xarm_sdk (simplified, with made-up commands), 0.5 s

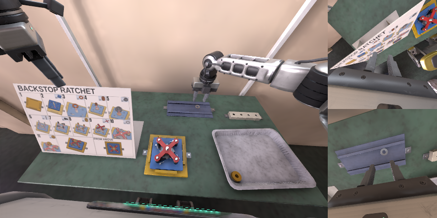R 545 -157 87, -1 1 -100, 0 -100 -1, 42. L 345 304 331, 0 0 -100, -73 -68 -1, 30. Base. Head 4 50. Camera 117 5 501, 64 4 -77, 7 -100 0
right.set_servo_cartesian([545.0, -156.8, 86.9, -179.7, 0.4, 0.1])
right.set_gripper_position(327)
left.set_servo_cartesian([345.0, 303.6, 331.5, -179.7, -0.1, -47.1])
left.set_gripper_position(229)
base.move(0.0, 0.0, 0.0)
head.move(3.9, 50.0)

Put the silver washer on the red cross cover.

right.set_servo_cartesian([563.8, -167.3, 31.5, -180.1, 0.0, 0.1])
right.set_gripper_position(317)
left.set_servo_cartesian([345.1, 303.5, 331.5, -179.7, 0.0, -47.1])
head.move(3.7, 50.0)
